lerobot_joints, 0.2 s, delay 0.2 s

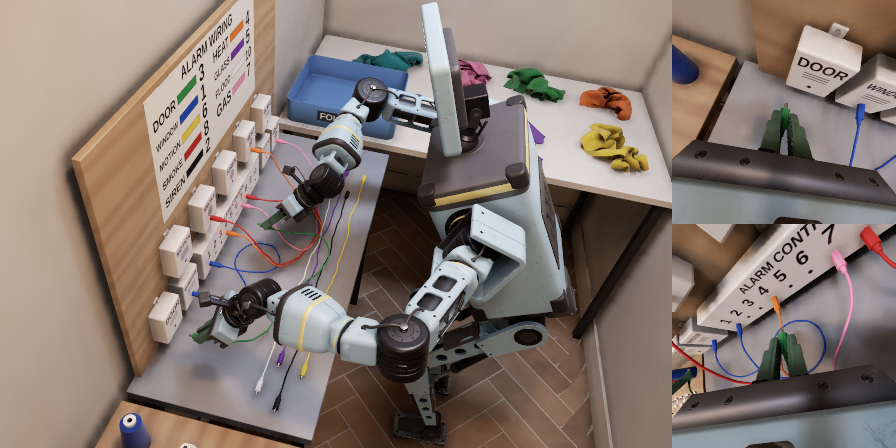R joints 132 -1 -106 89 -127 62 -58, 586 131 914, 67 26 -70, -10 -90 -43, 11. L joints 140 74 -118 95 71 -46 37, 619 507 903, 64 8 -76, 11 -99 -1, 11. Torso joints 353. Base. Camera 248 1186 1975, 11 -72 -69, -97 -22 9
{"right_j1.pos": 131.5, "right_j2.pos": -1.0, "right_j3.pos": -106.2, "right_j4.pos": 89.2, "right_j5.pos": -126.8, "right_j6.pos": 61.9, "right_j7.pos": -57.9, "right_grip.pos": 10, "left_j1.pos": 140.3, "left_j2.pos": 73.8, "left_j3.pos": -118.0, "left_j4.pos": 95.0, "left_j5.pos": 71.0, "left_j6.pos": -45.6, "left_j7.pos": 37.1, "left_grip.pos": 10, "t1.pos": 353.3, "forward.pos": 0.0, "left.pos": 0.0, "turn_left.pos": 0.0}

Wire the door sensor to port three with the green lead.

{"right_j1.pos": 128.0, "right_j2.pos": -0.4, "right_j3.pos": -106.5, "right_j4.pos": 79.7, "right_j5.pos": -125.5, "right_j6.pos": 50.1, "right_j7.pos": -68.9, "right_grip.pos": 0, "left_j1.pos": 141.3, "left_j2.pos": 72.4, "left_j3.pos": -120.0, "left_j4.pos": 89.5, "left_j5.pos": 81.3, "left_j6.pos": -41.4, "left_j7.pos": 22.8, "left_grip.pos": 0, "t1.pos": 352.7, "forward.pos": 0.2, "left.pos": 0.0, "turn_left.pos": 0.0}
